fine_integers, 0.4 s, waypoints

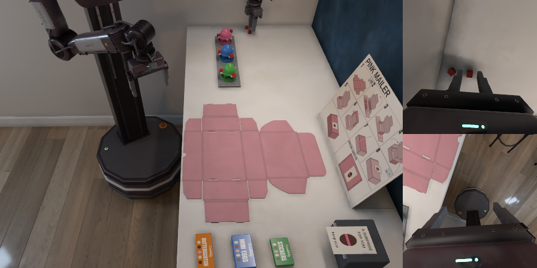R 375 1 985, 0 0 -100, 0 -100 0, 110. L 27 722 837, 0 0 -100, 97 -26 0, 34. Base. Camera 1199 -263 1698, -57 33 -75, 50 86 -1
37535,120,98527,31396,2,-32,11000,2671,72162,83655,24881,19136,-14,3399,0,0,0

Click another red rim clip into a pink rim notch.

37536,110,98528,31408,1,-25,11000,2610,72174,82143,24881,19139,-10,3399,4,8,1
